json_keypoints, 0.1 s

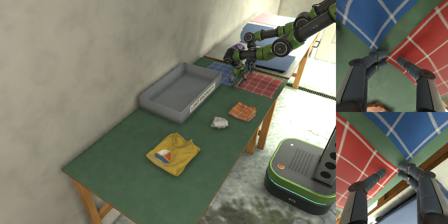R 583 -107 17, 0 0 -100, 74 -67 0, 25, tips 0 -22 145, 12 21 147, -12 21 147. L 580 120 16, 0 0 -100, -75 -67 0, 21, tips 0 20 144, 12 -19 146, -12 -18 146. Base. Camera 31 1598 1004, 48 -61 -62, -80 -59 -4
{"right": {"points": [582.8, -107.2, 136.9, 566.0, -92.2, 16.9, 599.7, -122.7, 17.0], "thumb": [0.0, -21.7, 145.2], "index": [11.5, 20.8, 146.8], "middle": [-11.5, 20.9, 146.8]}, "left": {"points": [580.2, 120.1, 135.8, 564.9, 106.2, 15.8, 595.5, 133.5, 15.8], "thumb": [0.0, 19.6, 144.4], "index": [11.5, -18.6, 145.7], "middle": [-11.5, -18.3, 145.7]}, "base": [0.0, 0.0, 0.000]}

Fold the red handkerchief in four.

{"right": {"points": [581.8, -106.8, 134.9, 566.9, -93.8, 14.9, 597.1, -121.1, 15.0], "thumb": [0.0, -17.7, 145.2], "index": [11.5, 15.8, 146.8], "middle": [-11.5, 15.9, 146.8]}, "left": {"points": [579.2, 120.2, 133.4, 568.6, 110.6, 13.4, 589.6, 129.3, 13.4], "thumb": [0.0, 10.6, 141.4], "index": [11.5, -11.6, 143.7], "middle": [-11.5, -11.3, 143.7]}, "base": [0.1, -0.2, 0.000]}
